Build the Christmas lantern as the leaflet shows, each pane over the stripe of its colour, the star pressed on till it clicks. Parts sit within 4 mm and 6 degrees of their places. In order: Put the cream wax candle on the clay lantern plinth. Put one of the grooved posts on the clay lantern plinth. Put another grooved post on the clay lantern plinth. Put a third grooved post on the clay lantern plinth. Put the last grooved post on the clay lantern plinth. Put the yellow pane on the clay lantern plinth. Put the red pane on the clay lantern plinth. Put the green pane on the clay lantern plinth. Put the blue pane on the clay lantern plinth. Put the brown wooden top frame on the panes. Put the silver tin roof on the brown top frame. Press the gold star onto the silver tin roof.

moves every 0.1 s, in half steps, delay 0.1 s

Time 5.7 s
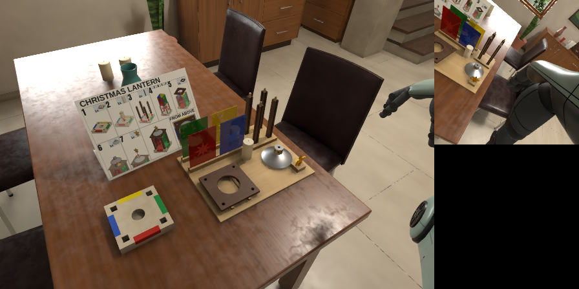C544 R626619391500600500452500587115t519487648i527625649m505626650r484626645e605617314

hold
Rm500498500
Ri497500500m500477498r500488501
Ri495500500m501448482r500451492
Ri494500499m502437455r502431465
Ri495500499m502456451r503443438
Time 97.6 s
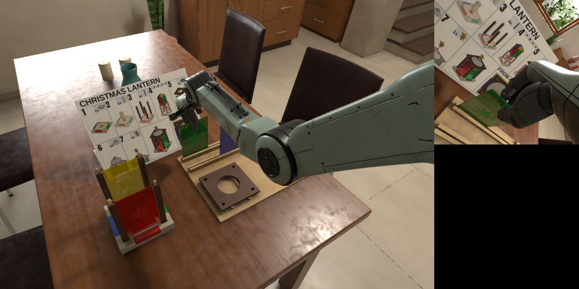C544 R480660440519597512448500586002t519545649i531566651m508567650r487548580e532591337

Rt501506497i499497498m500498498r500500499
R502498499t501512495i498494497m500496497r500500496
R500492500t502516494i498492497m500494497
R500478500r500500496
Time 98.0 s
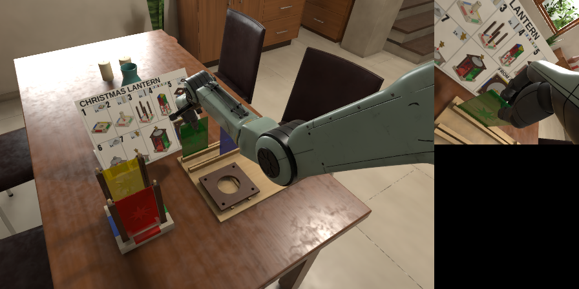C544 R480660440519597512448500586000t519547648i531565650m508565649r487548578e532592337

R499460498500498500500r500500497
R497430495500496500500r500500497
R491404487500490500500r500501497
R479396468500476500500
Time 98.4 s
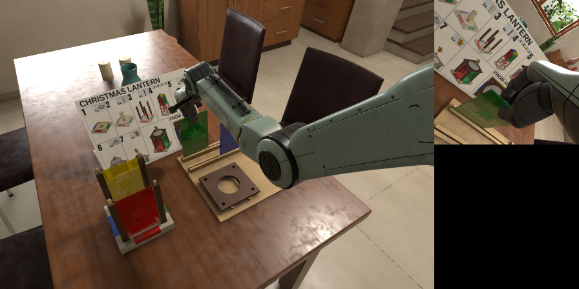C544 R479651440519597512447500585000t519547648i531564650m509565650r487548573e533593336

R468400449498462501500r500501497
R458414434498448501500
R451430424498440501500m499494497r500501497
R449440420499436503500
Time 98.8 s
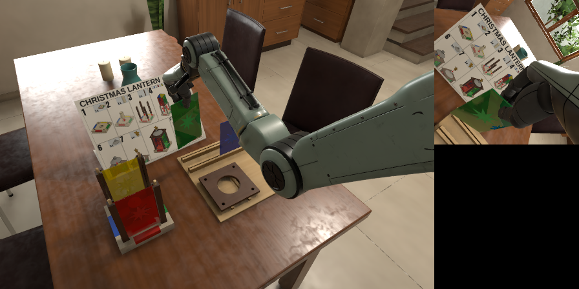C544 R473630430514597518426499567000t519547648i531564650m509565650r487550570e534595332

R449444420499436503500
R453448419498436501500t502514495r500501499
R454446418498436501500
R458446416499436503500
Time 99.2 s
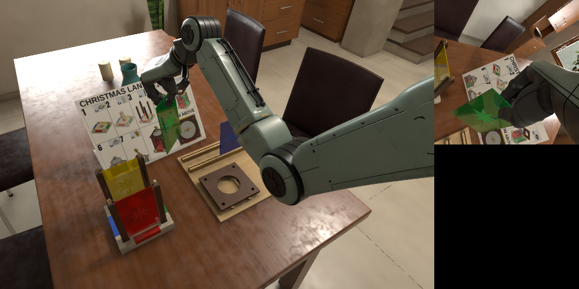C544 R462617412503597523403497525000t519547648i531564650m508565650r487551568e534596330

R463446413499436503500
R469444411498436501500
R477446413498436501500
R487456421496446502500
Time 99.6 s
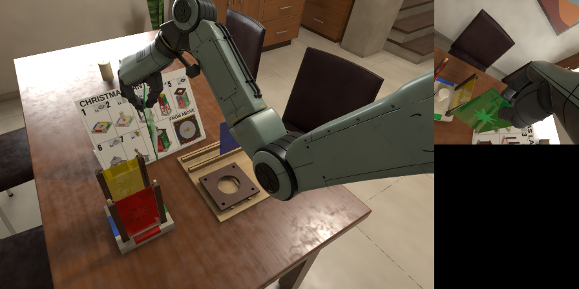C544 R453605393491597523403496478000t519547648i531564650m508565650r487551567e530594332

R496470435496458502500
R501492457497472499500
R500512478497484499500
R499522489
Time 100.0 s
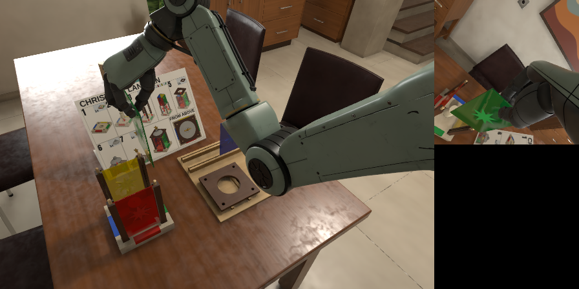C544 R452599379483597519415496448000t519547648i531564650m508565650r487551567e527592332

R501524497
R500516500
R500508500
hold
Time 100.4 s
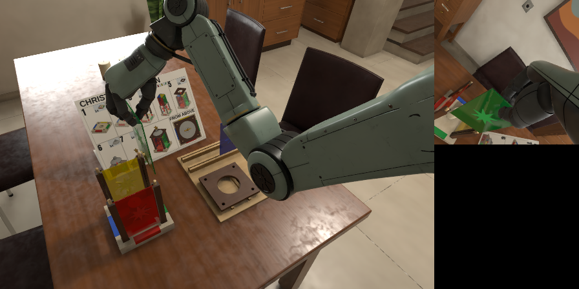C544 R452603378483597517416495445000t519547648i531564650m508565650r487551567e528594331

R500500500
hold
hold
hold
